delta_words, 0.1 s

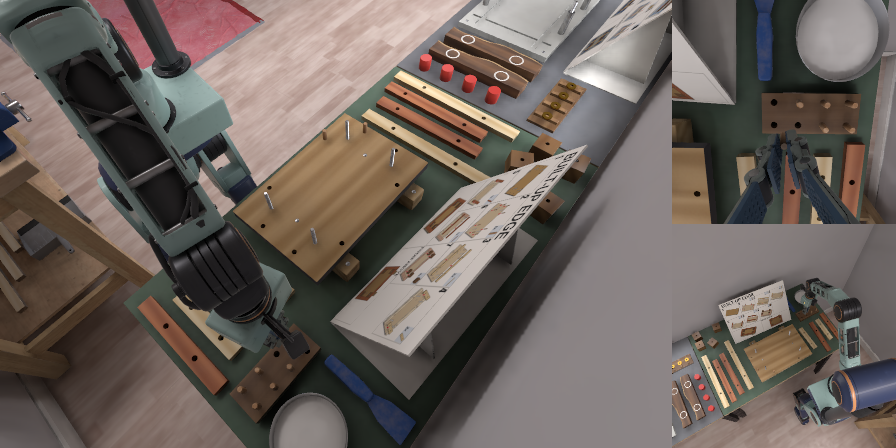R -129 604 137, 1 100 -1, -43 0 -90, 9. Base. Camera 706, -4 87 49, 100 5 0

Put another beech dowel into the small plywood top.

R right 29 up 20 away 40 tipaway 0 close 9
